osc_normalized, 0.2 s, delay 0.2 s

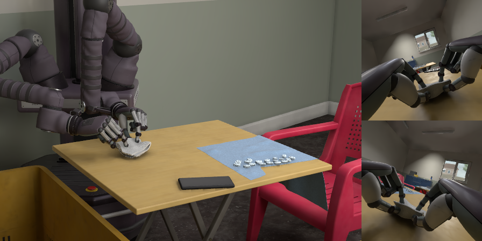R 587 225 40, -8 74 -67, 42 63 65, 6, tips 17 19 140, 16 43 142, 7 37 67, -9 36 59, -23 35 53. L 535 256 37, 69 25 -68, -42 -63 -65, 1, tips 17 -28 140, 15 -51 141, 7 -37 67, -9 -36 59, -23 -34 53. Camera 2419 403 613, -97 0 -26, 0 100 1

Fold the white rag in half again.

[-0.008, -0.018, -0.012, 0.000, 0.000, 0.000, 1.00, 0.000, 0.000, 0.000, 0.000, 0.000, 0.000, 0.000, 0.000, 0.000, 0.000, 0.000, 0.000, 0.000, 0.000, 0.000, -0.011, -0.014, -0.011, 0.000, 0.000, 0.000, 1.00, 0.000, 0.000, 0.000, 0.000, 0.000, 0.000, 0.000, 0.000, 0.000, 0.000, 0.000, 0.000, 0.000, 0.000, 0.000]
